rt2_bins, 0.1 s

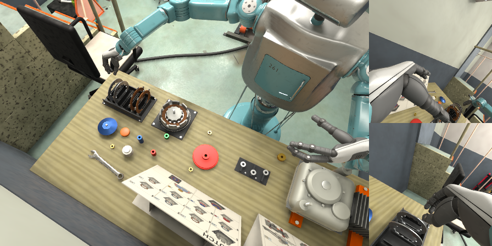R 554 -642 175, 32 6 -95, 19 -98 0, 11, tips 15 34 124, 24 60 125, 6 60 125. L 481 153 464, -8 -96 -26, -99 10 -7, 96, tips 15 12 123, 21 -106 124, 4 -106 125. Base. Camera 855 53 977, -34 -28 -90, -63 78 -1

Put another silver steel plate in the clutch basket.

0 129 129 121 126 126 126 225 128 128 128 128 128 128 128 128 128 128 128 128 128 128 128 0 128 128 128 128 128 128 128 128 128 128 128 128
